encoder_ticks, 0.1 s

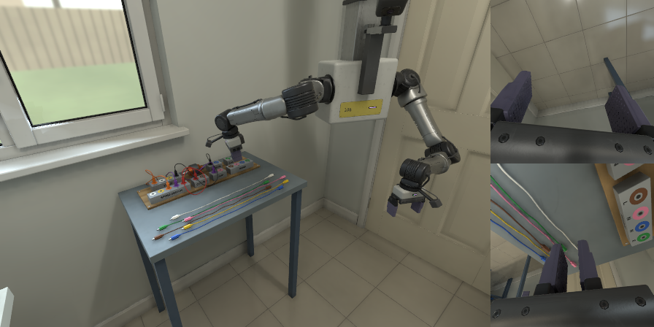R joints 97 22 104 117 -98 -77 -54, 153 -601 937, -4 18 -98, -99 -13 2, 17. L joints 40 13 -62 94 41 -102 64, 449 8 766, 0 0 -100, 0 -100 0, 94. Torso joints 316. Base. Camera 1133 -692 1371, -90 12 -43, 15 99 -5
3154,2303,3232,3381,934,1168,1435,17,2497,2193,1338,3122,2514,892,2774,94,316,0,0,2048

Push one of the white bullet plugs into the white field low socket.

3136,2311,3268,3336,797,1096,1418,17,2498,2193,1338,3122,2515,892,2774,94,316,0,0,2048
